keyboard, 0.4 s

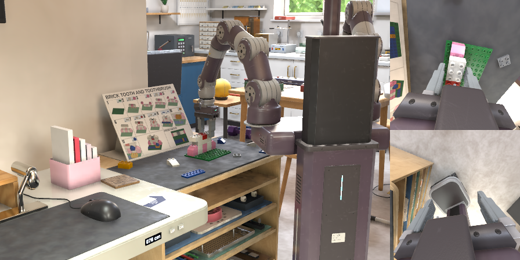R 613 463 2108, 0 100 -1, 99 0 -17, 94. L 48 511 2132, 0 100 -1, 79 0 -61, 43. Base. Camera 1319, 0 23 97, 100 0 0

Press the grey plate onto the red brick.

L> d6 r27 s4 q2
